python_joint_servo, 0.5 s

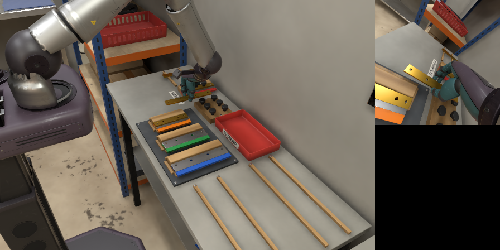R joints 0 62 5 88 61 44 -135, 538 161 922, 0 9 -100, 7 99 9, 20, tips 15 29 124, 24 64 126, 6 64 125, -10 42 56, -22 42 51. Torso joints 839. Base. Camera 76 -731 1552, 36 71 -61, 89 -46 0
arm.servo_j([0.008, 1.075, 0.089, 1.541, 1.058, 0.772, -2.349])
arm.gripper.move(0.020)
arm.move_thumb(0.015, 0.029, 0.124)
arm.move_index(0.024, 0.064, 0.126)
arm.move_middle(0.006, 0.064, 0.125)
arm.move_ring(-0.010, 0.042, 0.056)
arm.move_little(-0.022, 0.042, 0.051)
torso.move(0.839)
base.move(0.000, 0.000, 0.000)

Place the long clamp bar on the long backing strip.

arm.servo_j([0.259, 1.050, 0.013, 1.640, 0.969, 0.954, -2.573])
arm.gripper.move(0.005)
arm.move_thumb(0.017, 0.045, 0.120)
arm.move_index(0.023, 0.055, 0.123)
arm.move_middle(0.006, 0.057, 0.122)
arm.move_ring(-0.011, 0.042, 0.057)
